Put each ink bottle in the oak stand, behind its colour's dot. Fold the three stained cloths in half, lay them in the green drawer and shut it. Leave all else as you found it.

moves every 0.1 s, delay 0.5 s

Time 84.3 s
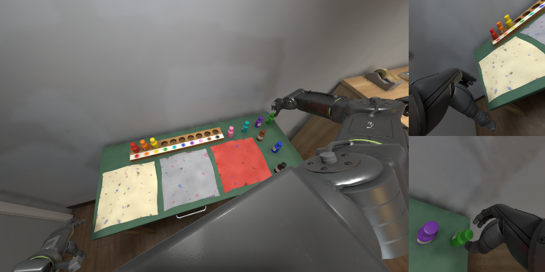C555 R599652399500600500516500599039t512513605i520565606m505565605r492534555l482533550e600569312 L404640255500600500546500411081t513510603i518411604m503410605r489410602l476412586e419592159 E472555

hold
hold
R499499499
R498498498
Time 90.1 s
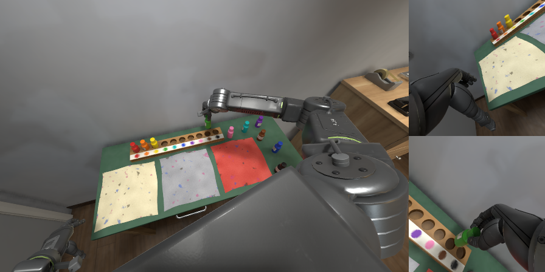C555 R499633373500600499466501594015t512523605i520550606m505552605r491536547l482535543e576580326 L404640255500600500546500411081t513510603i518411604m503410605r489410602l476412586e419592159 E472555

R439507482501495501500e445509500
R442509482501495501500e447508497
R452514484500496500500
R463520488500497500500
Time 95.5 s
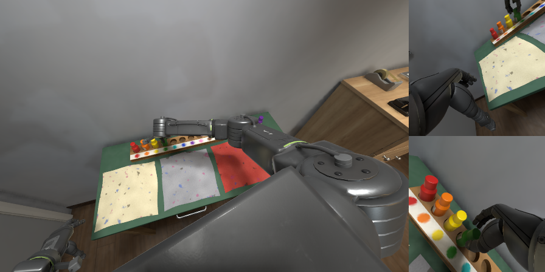C555 R447654359500600500453501588035t513515605i520563606m505563605r492533555l482533550e532595324 L404640255500600500546500411081t513510603i518411604m503410605r489410602l476412586e419592159 E472555

R546481510500505500500t500499500e541490510
R558491513500506500500e550493505
R564496514500507500500e554493501
R565498515500506500500
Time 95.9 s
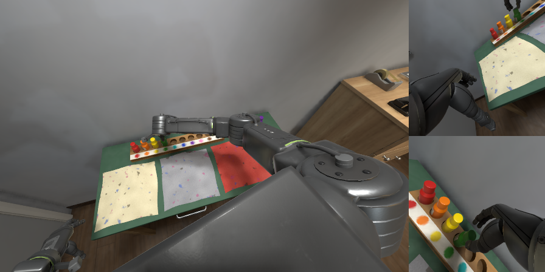C555 R448647360500600500454500589038t513515605i520565606m505565605r492533555l483533550e535592327 L405640255500600500546500411081t513510603i518411604m503410605r489410602l476412586e420591159 E472555

R566500514499506500500
R565500514499506499500
R565500514500507499500
R565499514500507499500
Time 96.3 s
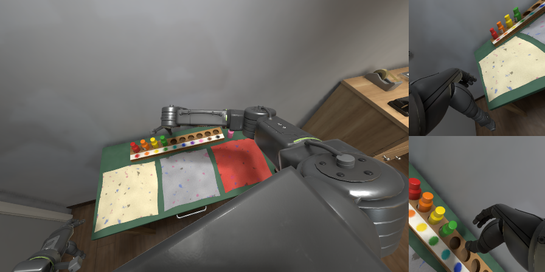C555 R464640363500600500458500591038t513514605i520565606m505565605r492533555l483533550e551589329 L404640255500600500546500411081t513510603i518411604m503410605r489410602l476412586e419591159 E472555

R565499515500507500500e547479488
R565500514500506500500e545476487
R565499515500506500500
R565499514500506499500
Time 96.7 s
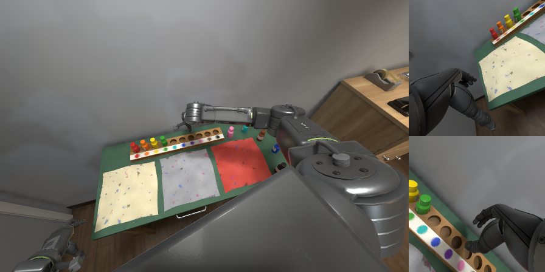C555 R486640368500600500465500594039t513514605i520565606m505565605r492533555l483533550e570585326 L404640255500600500546500411081t513510603i518411604m503410605r489410602l476412586e419592159 E472555

R565499514500507499500t500499500m500501500
R565499514500507500500
R565500514500507500500
R564500514500506500500
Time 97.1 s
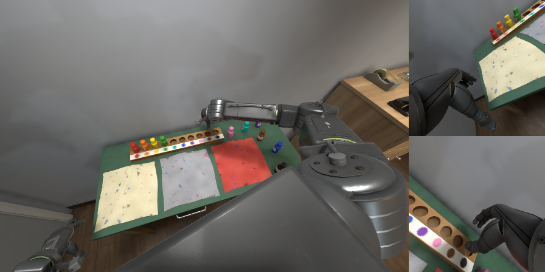C555 R509640373500600500473500596039t513514605i520565606m505565605r492533555l483533550e586578322 L404640255500600500546500411081t513510603i518411604m503410605r489410602l476412586e419592159 E472555

R560501513500506500500
R552504511500506500500
R543508509500505500500
R532514506500503499500
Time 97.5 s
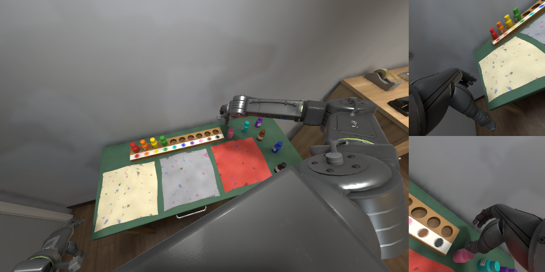C555 R532640378500600500481500598040t512513605i520565606m505566605r492533555l483533550e597569315 L404640255500600500546500411081t513510603i518411604m503410605r489410602l476412586e419592159 E472555

R522519504m500499500
R512524502
R505527500t500501500
R501526499
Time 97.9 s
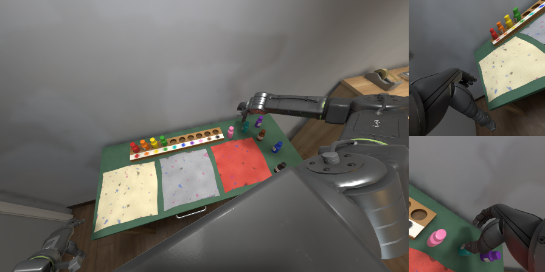C555 R552641383500600499488500599040t512513605i520565606m505566605r492533555l483533550e603564311 L404640255500600500546500411081t513510603i518411604m503410605r489410602l476412586e419592159 E472555

R500522499
R500514499
hold
hold
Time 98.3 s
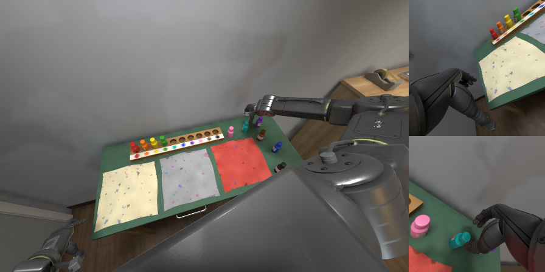C555 R560648385500600499489501599039t512513605i520565606m505565605r492533555l483533550e602566311 L404640255500600500546500411081t513510603i518411604m503410605r489410602l476412586e419592159 E472555

hold
hold
hold
R499499499
